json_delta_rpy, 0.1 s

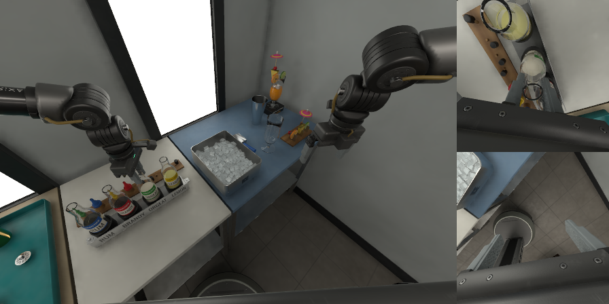R 450 -310 281, 0 0 -100, 9 -100 0, 110. L 480 292 177, 0 0 -100, -100 -2 0, 30. Base. Camera 129 -4 668, 68 -4 -74, -5 -100 0

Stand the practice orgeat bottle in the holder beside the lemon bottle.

{"left": {"grip": 0.00}}
